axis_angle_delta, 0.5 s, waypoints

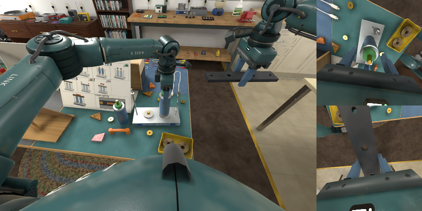R 507 -246 1104, 0 -1 -100, 99 11 0, 47. L 520 18 988, 0 0 -100, -99 -11 0, 72. Base. Head 6 49. Camera 107 8 1378, 66 7 -75, 10 -99 0

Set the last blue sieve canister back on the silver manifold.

right position: 0.0 0.0 0.1; gripper: 3.6
left position: -3.2 16.4 3.0; rotation: 0.00 0.01 -1.00 18.3
base: 0.0 0.0 0.0
